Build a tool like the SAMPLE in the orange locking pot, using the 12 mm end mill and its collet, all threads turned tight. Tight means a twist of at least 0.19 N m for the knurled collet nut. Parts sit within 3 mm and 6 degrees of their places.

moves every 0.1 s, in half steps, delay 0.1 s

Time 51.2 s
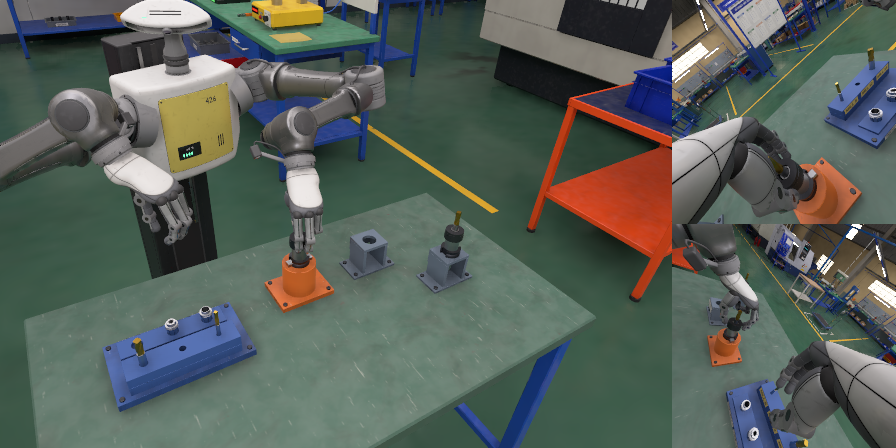C536 R429630426500600500594501466030t515528634i525574635m507574635r489574631e328623436 L487656455499600501460499592041t514477634i526420636m507419635r490457571e524609558

L498496500500398498500i500506500m500505500e437480431
L500496502500412498500i500506500m500505500
L500496502500470496500t500499500i500500499m500505500
L498498504500540498500t501493499i499503499m499503499r500500499
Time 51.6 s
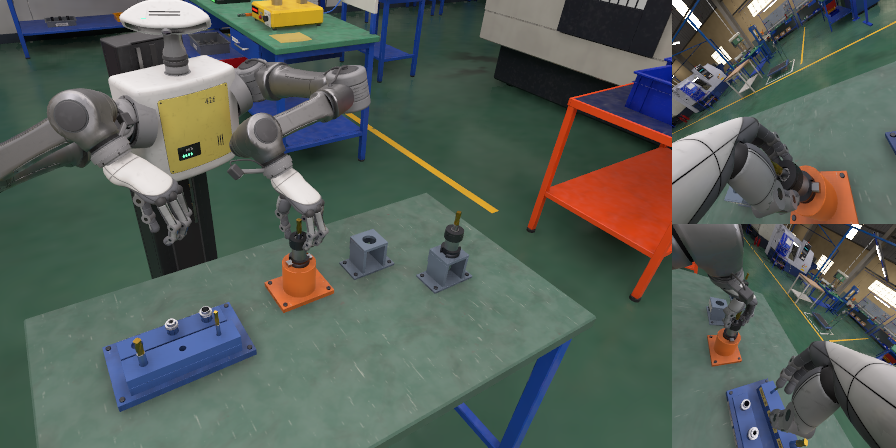C536 R429631426500600500594500466030t515528634i525574635m507574635r489574631e328623436 L487656454499600499413499549037t514478634i526426636m507423636r490457571e513605545

L500498506500584500500t501485497i499506498m499505498r500500497
L502498506500604500500t502478495i499510498m499508497e553516560
L502498504500610500500t502479495i499511498m500509497r500500497
L500498504500610500500t501479495i499512497m500510496r500500497
